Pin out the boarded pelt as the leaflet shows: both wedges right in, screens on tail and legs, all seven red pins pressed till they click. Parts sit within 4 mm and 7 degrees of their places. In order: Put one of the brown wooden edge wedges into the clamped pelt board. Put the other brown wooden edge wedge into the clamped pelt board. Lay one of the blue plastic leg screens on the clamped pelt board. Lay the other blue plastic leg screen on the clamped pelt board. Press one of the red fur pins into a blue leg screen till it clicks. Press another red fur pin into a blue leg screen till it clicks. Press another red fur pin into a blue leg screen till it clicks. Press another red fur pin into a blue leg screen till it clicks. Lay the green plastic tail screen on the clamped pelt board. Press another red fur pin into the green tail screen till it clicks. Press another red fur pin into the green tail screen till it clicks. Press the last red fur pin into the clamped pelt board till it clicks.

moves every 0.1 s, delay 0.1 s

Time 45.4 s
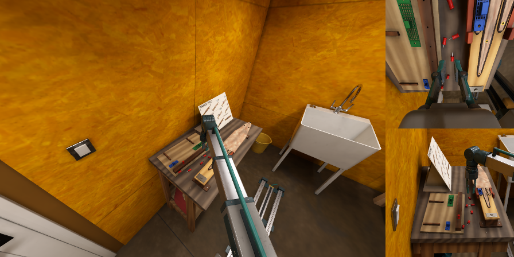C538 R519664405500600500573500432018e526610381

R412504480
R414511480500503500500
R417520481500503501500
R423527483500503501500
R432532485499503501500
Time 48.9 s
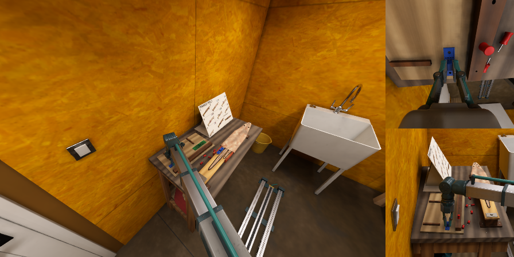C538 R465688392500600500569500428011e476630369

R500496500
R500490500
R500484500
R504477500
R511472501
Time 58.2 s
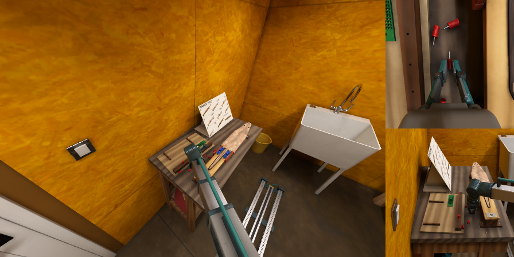C538 R514691393530591530571500430011e505637352

R500483500500500501500
R504475501500501503500
R508467502500503507500
R517458505499505515500
R525452507498508523500
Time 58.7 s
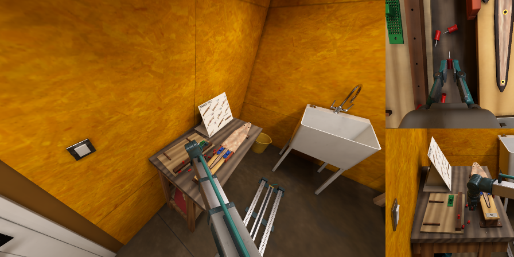C538 R517683396526592530571503430011e511629355

R536448509496511531500
R543448511494514538500
R548455512491515542500
R550464513490515543500
R551477514487515543500
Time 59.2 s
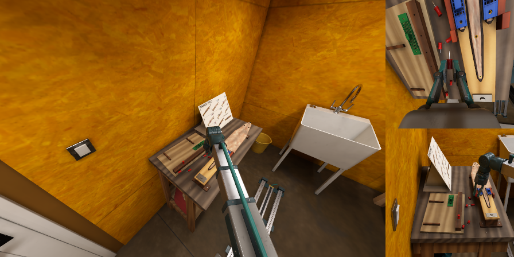C538 R532664399487597521552525418011e545611364

R551486514485515543500
R552495514483515543500
R552501514481514543500
R552507514480513542500
R552511513479511541500
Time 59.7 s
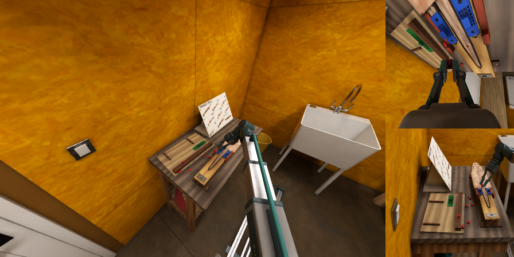C538 R550659401439578511516526405011e583618372

R548514512479509538500
R543514510481506533500
R533512508485504525500
R524509506489502517500
R514505503493501510500
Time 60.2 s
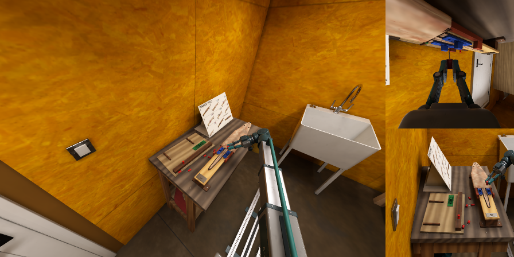C538 R567664406411545503499505400011e610638381

hold
R502501501
hold
hold
hold
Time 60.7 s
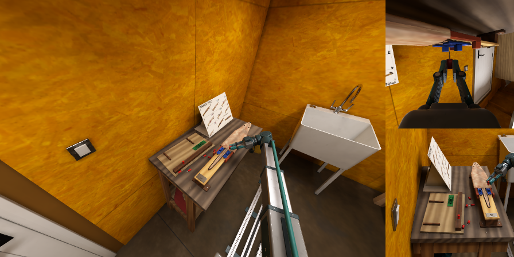C538 R571666410408539500500500400011e614642387

hold
hold
hold
R499500499
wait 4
R500501500
R500503500
R499506500
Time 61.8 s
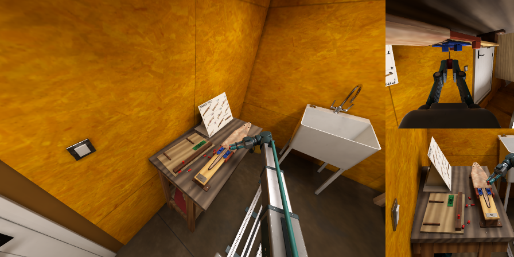C538 R569666406408539502498500400011e612641382

R499508500
R499511500
R500512500
R500512500
R500510500
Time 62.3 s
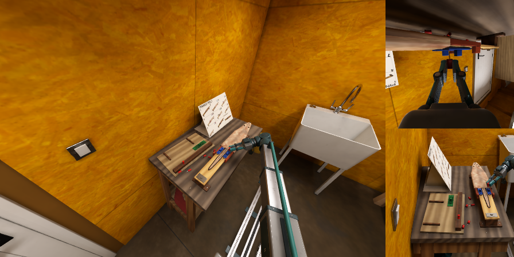C538 R570671410408539500500500400011e614646386

R500507500
R500505500
hold
hold
hold
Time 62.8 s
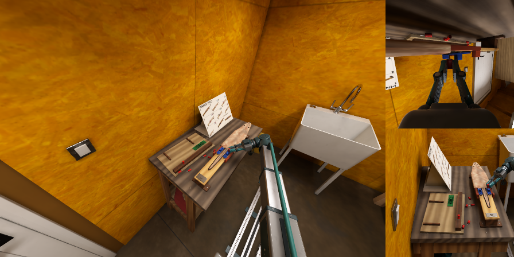C538 R570672410408539500500500400011e614648386

hold
R500502500
R500504500
R500508500
R500510500
R500511500
R500511500
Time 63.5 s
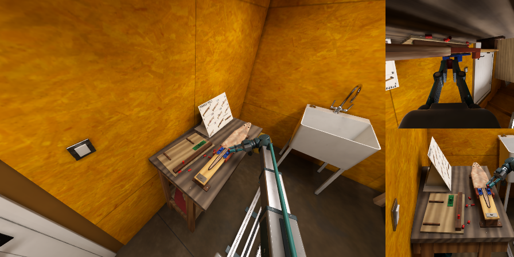C538 R570674410408538500500500400011e614649387

hold
hold
R499502500
R499499500
hold
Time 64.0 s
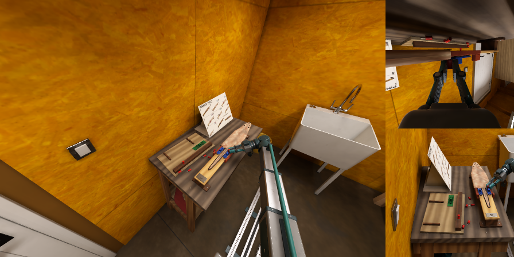C538 R570675410407538500500500400011e614650387

hold
hold
R500499500
hold
R500498500
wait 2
R500498500500501500510
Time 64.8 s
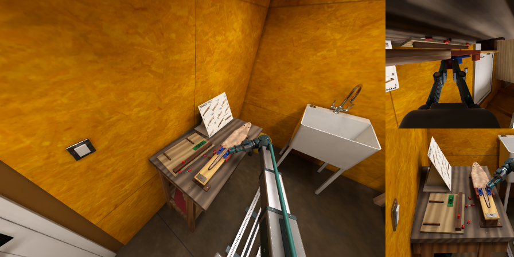C538 R569673406408539502498500400011e612648382

R500498500500501501507
hold
hold
R501501500500500500500
hold
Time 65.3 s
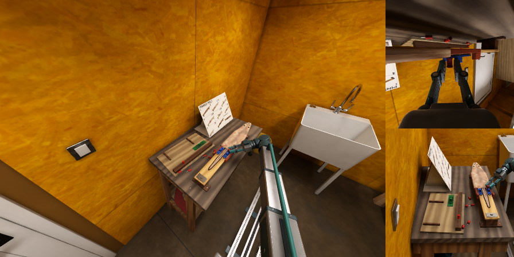C538 R570674410408539501499500400018e614649386

R500499499
R500495500
R499488500
R499478500
R492471498502499497500
R482466496505497493500
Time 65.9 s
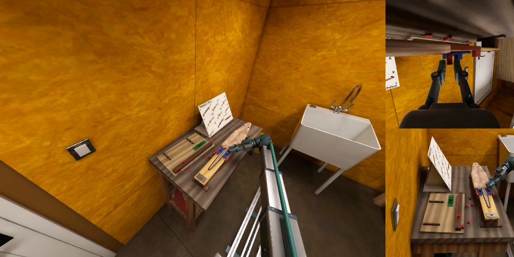C538 R569670406408539502497500400018e612645382

R465469492509495486500
R447476489513492480500
R432486485516489474500
R420494483518486469500
R415498482518483467500
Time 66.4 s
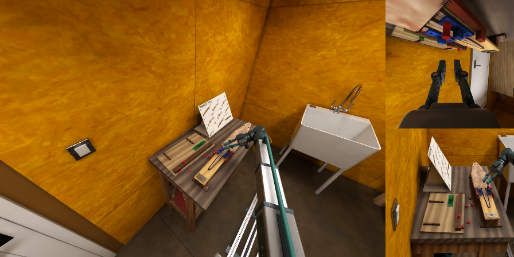C538 R552659403419559501508513401018e587624377

R412500481518481465500
R412502481516479465500
R412503480514478465500
R413507481512477466500
R414513481510477467500
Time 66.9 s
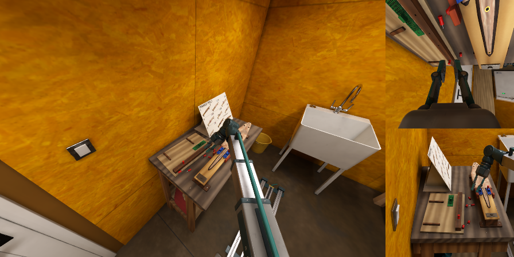C538 R519661399455589499544522413018e540612373

R419519482507477469500
R427523484505479471500
R440523487503482476500
R456519491502487482500
R471513494501492489500
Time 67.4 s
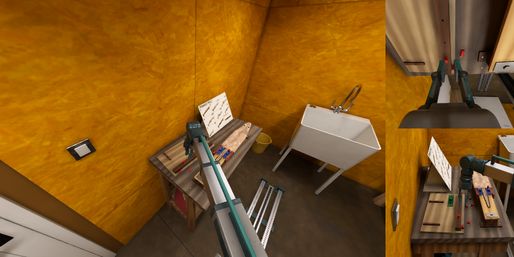C538 R492668393490600500571507430018e505613369

hold
R493503498500498498500
R498501499
hold
hold
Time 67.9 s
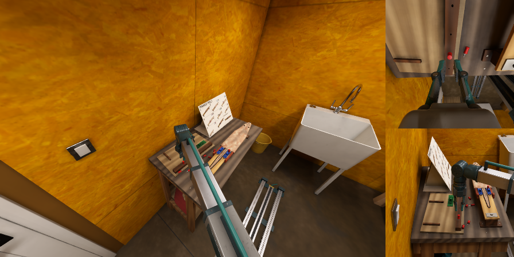C538 R483670389500600500575500434018e492615365

hold
hold
R500501500
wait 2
R500504500500500500503
R500507500
R500514500
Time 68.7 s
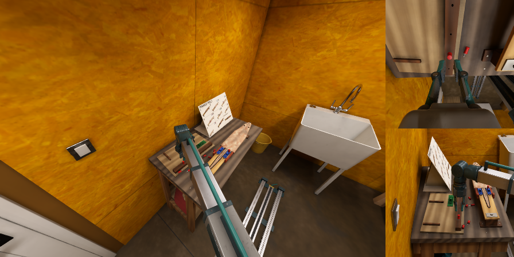C538 R483671389500600500575500434021e492616365

R500520501
R500523501
R500523500
R500518500
R500513500
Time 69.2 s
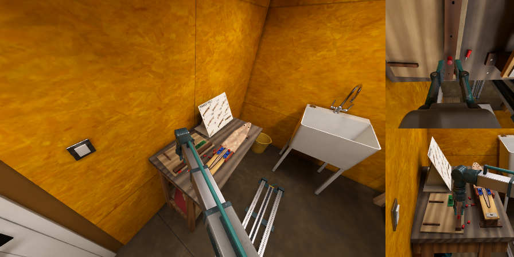C538 R483678389500600500575500434021e492622365

R500508500
hold
hold
hold
R500500500500500500479
hold
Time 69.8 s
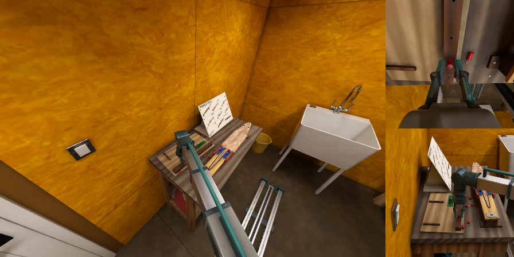C538 R485682391500600500576500435021e494625368

hold
hold
hold
hold
hold
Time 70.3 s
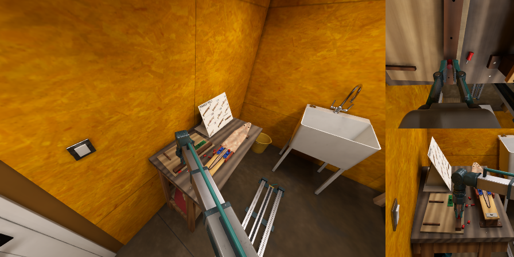C538 R483681389500600500575500434011e492624365

R500497500
R500494500
R500488500
R501483500
R505476502
R512471504
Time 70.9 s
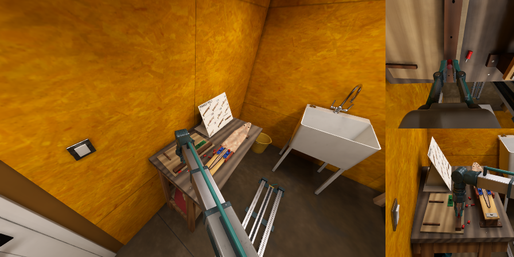C538 R483677389500600500575500434011e492620365

R525467510
R538466514
R553468520
R564471524
R573478527
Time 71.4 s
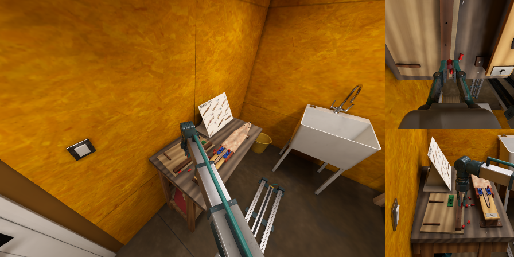C538 R497666396500600500576500435011e507610373

R578484529
R580492530
R581498530
R582503530
R581506530
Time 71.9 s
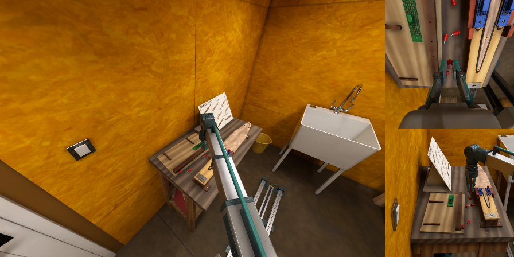C538 R524661406499600500576500435011e528607382

R574508528
R565508524
R549507518
R535505513
R520503507
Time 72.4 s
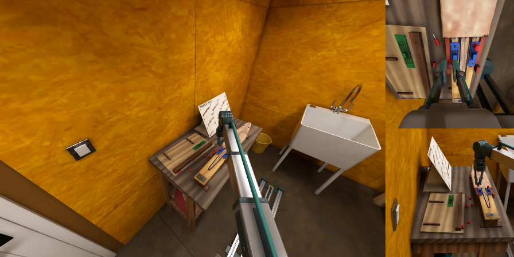C538 R551662413499600500575500434011e550608388

R510502504
hold
hold
hold
hold
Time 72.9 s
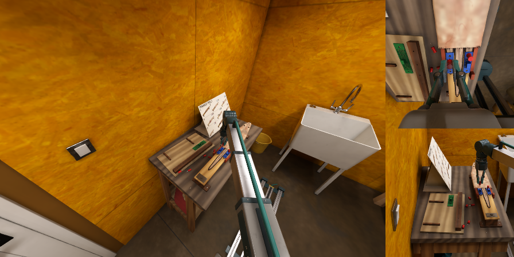C538 R557664419500600500576500435011e556610394

R500501500
R500503500
R500505500
R500508500
R500510500
R500512500
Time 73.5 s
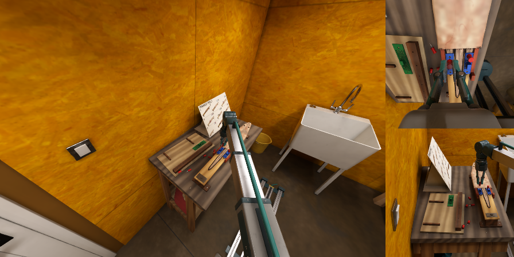C538 R556665415500600500575500434011e555610390

R500511500
R500510500
R500507500
R500505500
hold
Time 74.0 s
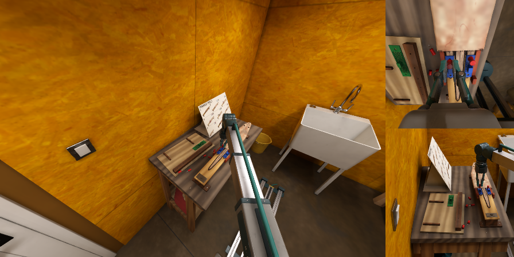C538 R557670419500600500576500435011e556615394

hold
hold
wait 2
R500502500
R500504500
R500507500
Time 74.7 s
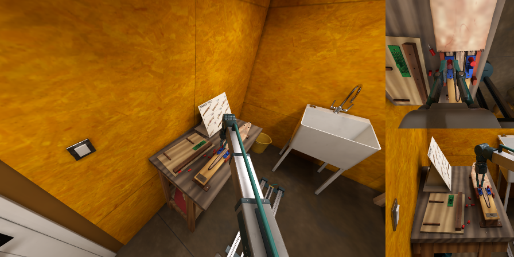C538 R557670419500600500576500435011e556615394

R500510500
R500510500
R500510500
hold
hold
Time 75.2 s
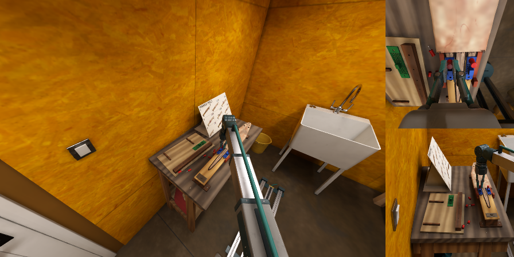C538 R557673419500600500576500435011e556617394

R500502500
R500499500
R500498500
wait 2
R500498500500500500510
R500498500500500500507
